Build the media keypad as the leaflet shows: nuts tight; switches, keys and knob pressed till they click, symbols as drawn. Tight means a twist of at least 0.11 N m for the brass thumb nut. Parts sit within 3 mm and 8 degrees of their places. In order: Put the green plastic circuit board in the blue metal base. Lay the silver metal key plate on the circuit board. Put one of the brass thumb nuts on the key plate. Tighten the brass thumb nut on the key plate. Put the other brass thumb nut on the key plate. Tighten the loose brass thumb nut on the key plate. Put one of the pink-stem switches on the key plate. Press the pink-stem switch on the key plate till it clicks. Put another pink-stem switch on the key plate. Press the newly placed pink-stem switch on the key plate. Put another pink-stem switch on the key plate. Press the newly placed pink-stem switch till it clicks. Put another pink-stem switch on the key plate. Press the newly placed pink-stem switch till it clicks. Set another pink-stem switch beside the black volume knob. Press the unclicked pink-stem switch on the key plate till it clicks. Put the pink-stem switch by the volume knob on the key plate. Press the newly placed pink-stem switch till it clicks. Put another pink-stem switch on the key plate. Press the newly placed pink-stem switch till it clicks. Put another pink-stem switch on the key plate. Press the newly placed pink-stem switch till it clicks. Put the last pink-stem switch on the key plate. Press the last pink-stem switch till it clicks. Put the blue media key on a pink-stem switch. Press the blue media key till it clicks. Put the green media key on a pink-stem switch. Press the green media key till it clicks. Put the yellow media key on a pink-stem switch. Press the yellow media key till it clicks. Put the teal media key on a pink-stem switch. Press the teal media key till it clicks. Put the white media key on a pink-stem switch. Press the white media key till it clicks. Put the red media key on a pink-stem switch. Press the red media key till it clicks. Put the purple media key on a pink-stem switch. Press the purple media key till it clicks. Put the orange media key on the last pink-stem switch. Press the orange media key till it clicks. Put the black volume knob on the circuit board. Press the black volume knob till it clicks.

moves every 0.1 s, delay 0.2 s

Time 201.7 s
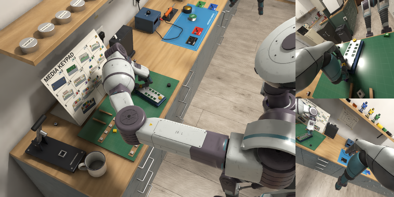C551 R624674537500600500414500551119t521486652i530630654m506630655e748655483 L496764490500600501400500490003t525459633i527427635m509445579e491704384

Lt500499500i500501500
Lt500501500i500499500
hold
Lt500501500i500499500
Li500498500
Lt500501500
hold
L500500500500496500500t500500499
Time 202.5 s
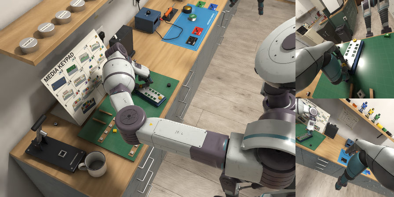C551 R625674537500600500414500552119t521486652i530630654m506630655e748655483 L496764490500600500400500490006t525462633i527425635m509445579e491703384

L499500500500486500500e493500484
L498500500500473500500
L498500499500460500500e483502455
L498500498501453500500
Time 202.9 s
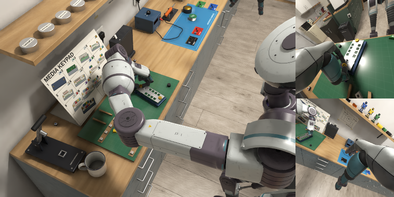C551 R625674537500600500414500552119t521486652i530630654m506630655e748655483 L496764490500600500403500476008t525462632i527424635m509445579e490704382

L498499498501455500500t500499500e484487452
L499499499502459500500
L499498499502462500500i500499500m500501505e490478468
L500501498502466500500t500499501m500500507
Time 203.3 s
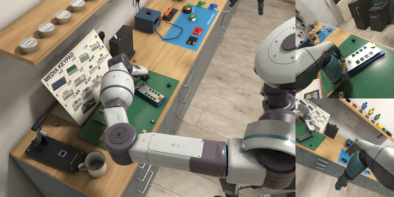C551 R624674536500600500414500552119t521486652i530630654m506630655e748655483 L495764490499600498437498422007t525462632i527424635m509445579e483702363

L499499499502469500500m500500507
L500500499501470500500m500500505e496489486
L499500499501470500500e499506489
L500501499501471501500
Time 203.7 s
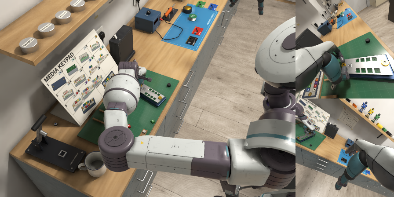C551 R625674537500600500414500552119t521486652i530630654m506630655e748654483 L495764489500600499482499402007t525461633i527423635m509445586e480692354

L500499499501478501500
L500499500500489501500m500500502
hold
Lm500500503
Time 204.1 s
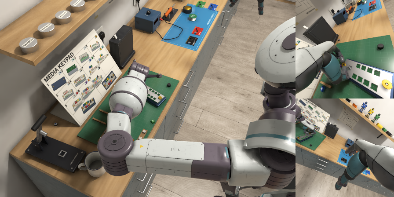C551 R625674537500600500414500552119t521486652i530630654m506630655e748654483 L495764489500600500518500402006t525461633i527423635m509446588e479694351

hold
Li500503500m500500503
Li500505500
L500500500500501500500
Li499500500
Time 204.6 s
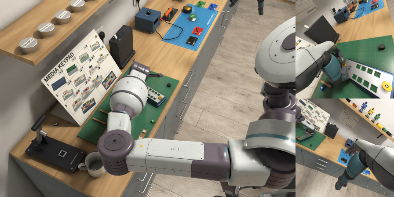C551 R625674537500600500414500552119t521486652i530630654m506630655e748654483 L495764489500600500519500402006t525461633i527424635m509446591e480694351

L500501500500504500500t500498499i501501499
L500501500500511500500t500495498i501503498m500500497
L500500500500519500500t500494498i501505498m500501496e499495501
L500500501500526499500
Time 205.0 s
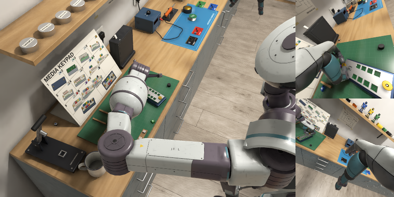C551 R625674537500600500414500552119t521486652i530630654m506630655e748654483 L495764489500600500516500401005t525461633i527426635m509446592e480694351

L500500501500530499500i500505498m500500496e501503506
L500499501501531499500i501505498m500500496
L500500502500532499500m500500496e506524514
L501500502500534499500t500495499i501506498m500500496
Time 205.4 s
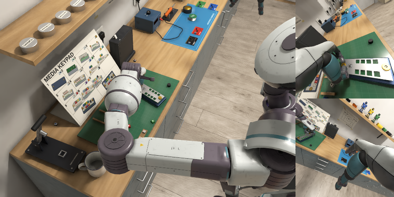C551 R625674537500600500414500552119t521486652i530630654m506630655e748655483 L495764489500600500480500402002t524459633i527427635m509446588e480694352

L501500501500536499500
L501500501499537500500t500495498m500500496
L502501502499537500500e512504539
L502501501499537500500
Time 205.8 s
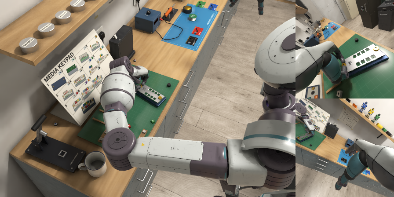C551 R625674537500600500414500552119t521486652i530630654m506630655e748655483 L495764490500600501435501424002t524459633i527427636m509446583e482703360

L502500501499536500500m500499498
L502500501498531500500
L501500501498523500500e511493531
L501500501498513501500
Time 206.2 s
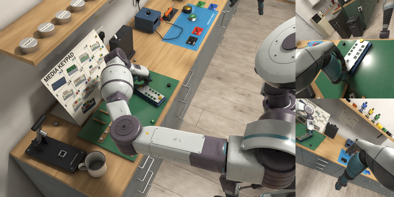C551 R625674537500600500414500552119t521486652i530630654m506630655e748654483 L496764490500600502405501468002t524459633i527427635m509446580e488705376

L501500500499505501500
hold
hold
Li501504498m500499500
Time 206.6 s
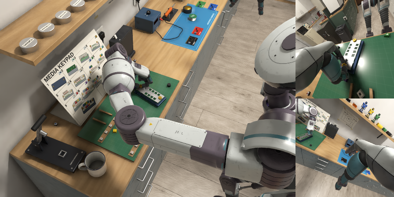C551 R625674537500600500414500551119t521486652i530630654m506630655e748655483 L496764490500600501400500490003t524460633i527428635m509445579e490703384

Lt500498499i500502499
Lt500501500i500499500m500501500
Lm500501500
Lt500501500i500499500
Li500499500
Lt500502500i500498500
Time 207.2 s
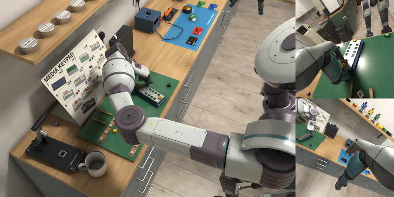C551 R625674537500600500414500552119t521486652i530630654m506630655e748655483 L496764490500600500400500490005t525462633i527426636m509445579e490703384

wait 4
L499500500500491500500t500499500i500498500m500500505
L499500500500479500500t500498500m500500507
L498500499500466500500m500500507e486503462
L498500499500456500500m500500505
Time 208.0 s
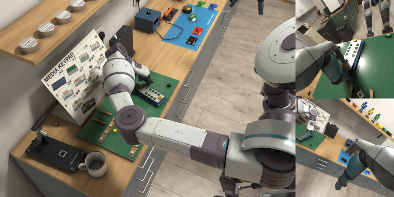C551 R625674537500600500414500552119t521486652i530630654m506630655e748655483 L496764490500600500401500485008t524463633i527424636m509446580e490703383

L498500498501453500500e483493450
L499500498502457500500e484483455
L499499499502460500500t500499500i499500500
L500500499502464499500m500500502e491479472
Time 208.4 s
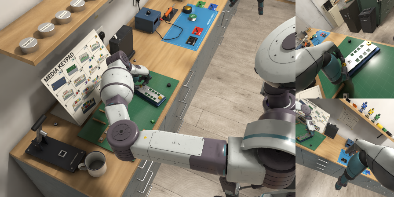C551 R624674537500600500414500551119t521486652i530630654m506630655e748655483 L495765490499600498426498433007t524462633i527423636m509446588e484702366

L500499499502468500500
L499500499502469500500e496483485
L500500499501470500500e498501486
L500501498501471500500e500514490
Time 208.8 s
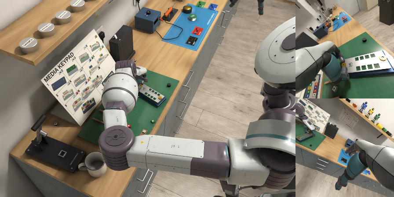C551 R625674537500600500414500552119t521486652i530630654m506630655e748655483 L495764489500600499471499404007t524461634i526423636m509446589e480692354

L500501499501473501500
L499499500501483501500m500500502
hold
hold
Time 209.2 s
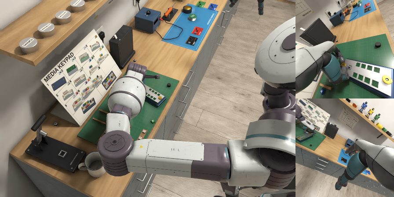C551 R625674537500600500414500551119t521486652i530630654m506630655e748655483 L495764489501600500513500401006t524461633i526423636m509446590e479694351

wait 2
Lt500498500i500502500m500500501
Lt500495500i501505500
Li501505500
L500500500500502500500t500501500i501505500
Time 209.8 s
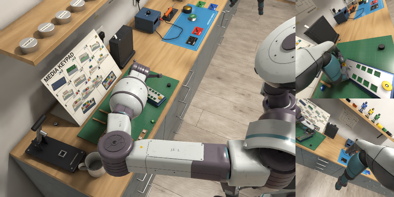C551 R625674537500600500414500552119t521486652i530630654m506630655e748655483 L495764489500600500518500402006t524461633i526423636m509446592e479695351

L500500501500508500500t500499499i500502499
L500501501499515500500t500497497i500503497m500500497
L500501501500522500500t501494497i501504497m500501496e500492505
L500500501500528500500
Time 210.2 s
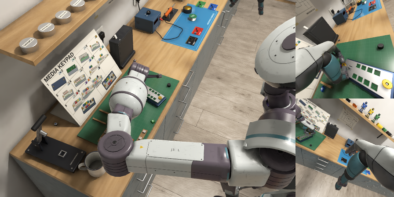C551 R625674537500600500414500552119t521486652i530630654m506630655e748655483 L495764489500600500513500401004t524460634i527426636m509446592e479695351

L500499501500531499500t501494498i501505498m500500496
L501499502500532499500m500500496
L501500502500533499500m500500496
L501500501500534499500t500495498m500500496
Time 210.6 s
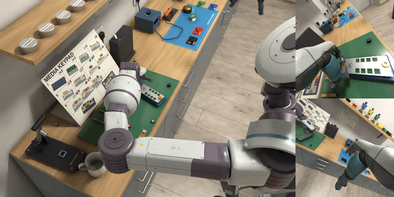C551 R625674537500600500414500552119t521486652i530630654m506630655e748654483 L495765489499600500474500403002t525459633i527426635m509447588e480695353

L502500501500536499500
L502500502499537500500m500500496
L502499502499537500500
L503500501499537500500e513498543
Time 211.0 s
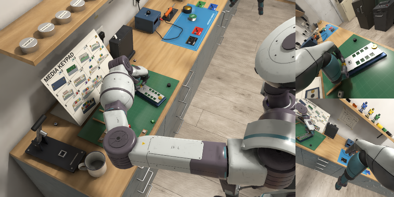C551 R625674537500600500414500552119t521486652i530630654m506630655e748654483 L495765490500600501430501428002t524459633i527426635m509446583e483703362

L503500501498534500500m500499498
L502499501498527501500
L502499501498518501500
L502499500498509501500
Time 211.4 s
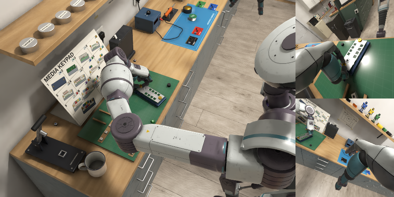C551 R624674537500600500414500552119t521486652i530630654m506630655e748654484 L496765490501600502403501474002t524459633i527427635m509446580e488704378

hold
hold
hold
L501499500500500500500t500497499i500503499m500499500
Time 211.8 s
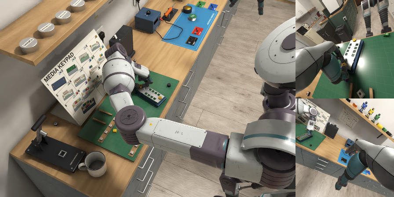C551 R624674537500600500414500551119t521486652i530630654m506630655e748655483 L496765490500600501400500491003t524459633i527427635m509445579e491703384

Lt500499500i500501500m500499500
Lt500501500i500499500m500501500
Lm500501500
Lt500501499i500499499
Li500498500
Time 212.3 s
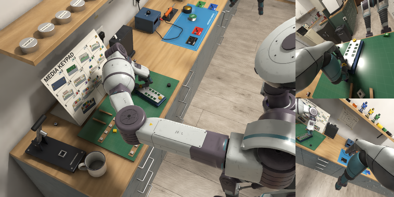C551 R625674537500600500414500552119t521486652i530630654m506630655e748655483 L496764490500600501400500491005t524461633i527426635m509445579e491703384

Lt500501500i500498500
Lt500501500
L500500500500495500500
L500500500500485500500e492499484
L499501500500473500500
L497500499500460500500t500499500
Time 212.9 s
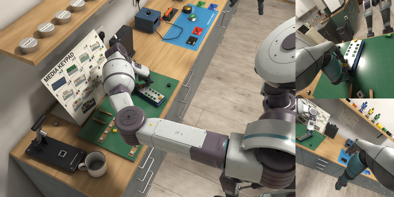C551 R625674537500600500414500552119t521486652i530630654m506630655e748655483 L496764490500600500401500485008t524463633i527424635m509446579e490704383

L497500498500453500500e483500449
L498499498501455500500e484486453
L499499499502460500500i499499500m500500503e487479460
L500499499502463500500t500499500m500500507
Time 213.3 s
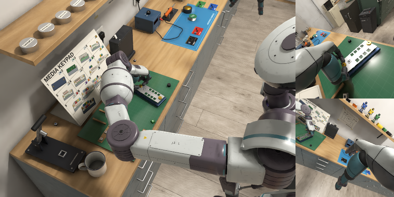C551 R624674537500600500414500551119t521486652i530630654m506630655e748655483 L495765490500600498426498433007t524462633i527424635m509446579e485703368

L500501499502466500500i500499500m500500510
L499500499502468500500
L500500498502469500500m500500505e496488486
L500500498501471501500t500499500e499506489
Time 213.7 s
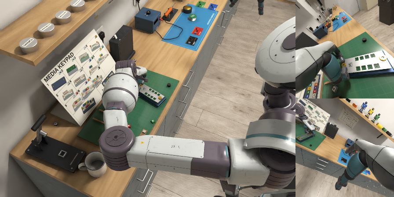C551 R625674537500600500414500552119t521486652i530630654m506630655e748655483 L495765490500600499471499404007t524462633i526423635m509446587e480694355

L500500499500472501500
L499500500501478501500m500500502
L500500500501489501500
hold
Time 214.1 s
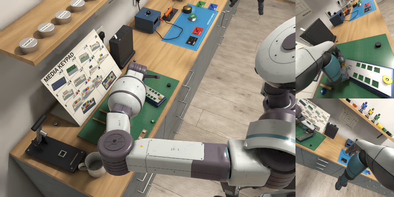C551 R625674537500600500414500552119t521486652i530630654m506630655e748654483 L495764489500600500513500401006t524461633i527423635m509446590e480694351

hold
hold
Lt500497500i500503500m500500501
Lt500495500i500505500
Lt500499500
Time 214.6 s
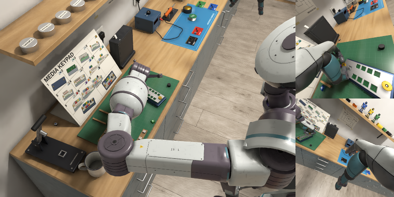C551 R625674537500600500414500552119t521486652i530630654m506630655e748654483 L495764489500600500518500402006t524461633i527423635m509446592e480694351

L499500500500502500500i500501500
L499501500500508500500t500499499i500501499m500500499
L500501500499515500500t501496498i501503498m500500497
L500500501499522499500t501494498i501505498m500501496e499491503
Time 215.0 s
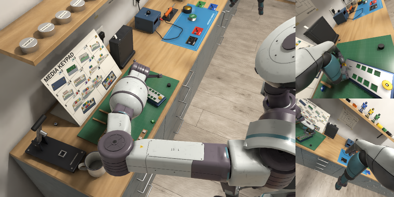C551 R625674537500600500414500552119t521486652i530630654m506630655e748654483 L495764489500600500515500401004t524460633i527426636m509446593e480694351

L500500501500528499500i501505498m500500496
L500499502501531499500i501505498m500500496
L501500502500531499500t500495498m500500496
L501500501500532499500i501505498m500500496
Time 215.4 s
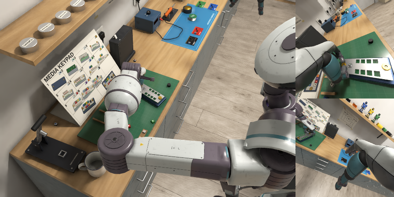C551 R625674537500600500414500552119t521486652i530630654m506630655e748655483 L495765489499600500480500402002t525458633i527426635m509446588e479693352

L501500501500535499500m500500496
L502500502499537500500
L502500502499537500500m500500496
L502500501499537500500
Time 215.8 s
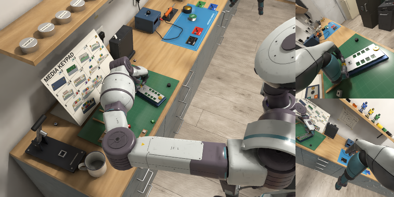C551 R625674537500600500414500552119t521486652i530630654m506630655e748655483 L495764490500600501435500424002t524458633i527426635m509446583e482701359

L502500501499537500500e514499543
L502500501498534500500m500499498
L503500501498527500500
L502500501498519500500
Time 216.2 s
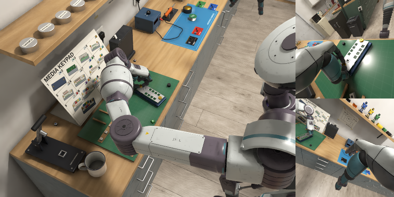C551 R624674537500600500414500552119t521486652i530630654m506630655e748655483 L496764490500600502405501468002t524458633i527426635m509446580e487705374

hold
L501500500499502501500
hold
hold
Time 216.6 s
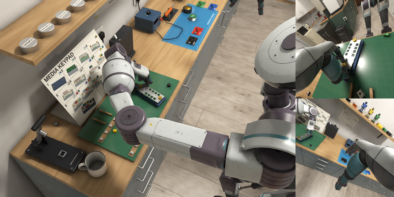C551 R625674537500600500414500551119t521486652i530630654m506630655e748655483 L496765490501600501400501490003t525459633i527427635m509445579e491704384

Lt500497499i500503499
Lt500499500i500501500
Lt500501500i500499500
hold
Lt500501500i500499500
Li500498500
Lt500501500
